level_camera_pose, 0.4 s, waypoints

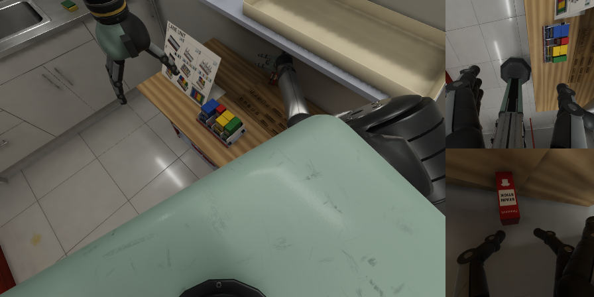R 298 667 808, 14 65 75, -96 -11 27, 48, tips 0 -34 145, 23 103 129, 0 32 147, -23 103 129. L -190 315 327, 0 100 0, 86 0 52, 126, tips 0 76 145, 23 -74 147, 0 -74 147, -23 -74 147. Base. Head -31 66. Camera 818, 0 91 40, 100 0 0
R575667452514565575404489527048t500500500i500500500m500500500r500500500 L452579332500600500586500552126t500500500i500500500m500500500r500500500 B500500500 E500500

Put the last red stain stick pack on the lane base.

R578670455516564575405489529048
